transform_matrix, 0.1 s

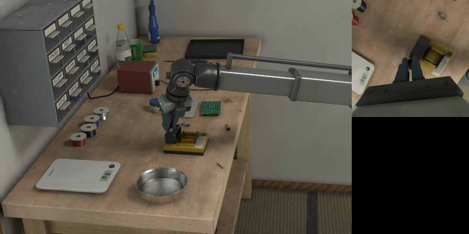R 523 777 102, 41 3 -91, -10 -99 -7, 13. Camera -902 1611 932, 77 -47 -44, -54 -84 -6
matrix: 0.906 -0.104 0.410 0.523 -0.125 -0.992 0.025 0.777 0.404 -0.074 -0.912 0.102; gripper: 0.013

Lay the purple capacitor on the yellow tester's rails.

matrix: 0.873 -0.275 0.403 0.522 -0.283 -0.958 -0.040 0.761 0.397 -0.079 -0.914 0.103; gripper: 0.009
